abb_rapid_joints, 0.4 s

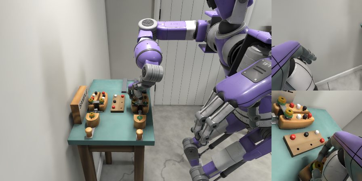R joints 121 11 -109 108 -111 104 -25, 449 -29 53, -1 1 -100, 56 -83 -1, 5, tips 17 32 107, 19 60 107, 6 44 65, -10 41 57. L joints 130 119 -54 128 102 -93 21, 269 441 332, -1 0 -100, -98 -18 0, 96, tips 15 12 123, 21 -106 124, 4 -106 125, -13 -107 122. Torso joints 368. Base. Camera 438 709 573, 1 -85 -52, -100 -1 0
T_ROB_R: MoveAbsJ [121.5,11.3,-109.5,108.4,-111.3,104.4,-25.2], vmax, fine, tool0;
T_ROB_R: g_MoveTo 5.3;
T_ROB_R: Set_thumb [17.0,31.6,106.6];
T_ROB_R: Set_index [18.7,60.1,107.5];
T_ROB_R: Set_middle [6.2,43.6,64.8];
T_ROB_R: Set_ring [-9.9,41.5,57.3];
T_ROB_L: MoveAbsJ [130.1,119.5,-53.9,128.4,101.6,-92.7,21.1], vmax, fine, tool0;
T_ROB_L: g_MoveTo 96.0;
T_ROB_L: Set_thumb [15.1,12.0,123.1];
T_ROB_L: Set_index [21.1,-105.7,124.2];
T_ROB_L: Set_middle [4.0,-106.2,125.3];
T_ROB_L: Set_ring [-12.5,-106.9,121.5];
Set_torso [367.7];
Set_base [0.0,0.0,0.0];

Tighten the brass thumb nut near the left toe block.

T_ROB_R: MoveAbsJ [123.4,3.5,-112.0,85.2,-80.9,104.9,7.0], vmax, fine, tool0;
T_ROB_R: g_MoveTo 0.0;
T_ROB_R: Set_thumb [18.3,41.0,101.9];
T_ROB_R: Set_index [20.3,49.6,102.2];
T_ROB_R: Set_middle [6.2,44.4,63.1];
T_ROB_R: Set_ring [-9.9,42.5,56.2];
T_ROB_L: MoveAbsJ [130.1,119.5,-53.9,128.4,101.7,-92.7,21.2], vmax, fine, tool0;
Set_base [-0.2,-0.2,0.0];
